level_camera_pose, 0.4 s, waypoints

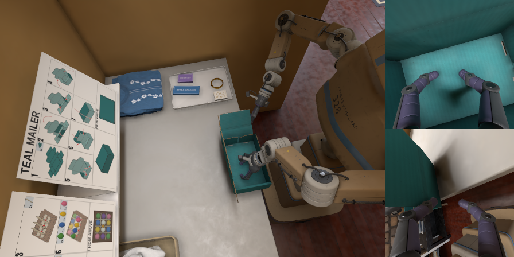R 197 1109 592, -45 60 -66, 16 78 60, 42, tips 0 -33 147, 0 26 146. L 136 1123 353, -40 92 4, 7 -1 100, 41, tips 0 27 146, 0 -31 146. Base. Camera 1942, -8 89 46, 100 9 0
R549777398455560434516578560042t500500500i500500500 L534781338460592504507499600041t500500500i500500500 B500500500

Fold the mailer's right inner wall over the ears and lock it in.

R546766389478562425492576565044t500500499i500501500 L535784337462592505507498600062t500501500i500480504
